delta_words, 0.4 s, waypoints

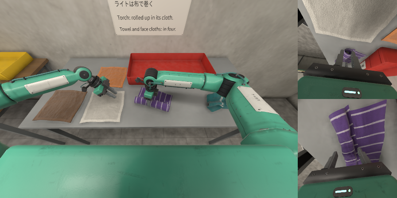R 12 565 385, 0 100 -1, 33 1 94, 66. L -224 516 393, 53 85 1, -1 0 100, 24. Base. Head 0 55. Camera 627, 0 82 57, 100 0 0

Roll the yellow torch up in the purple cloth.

R right 1 down 34 away 2 ccw 1 B500500500
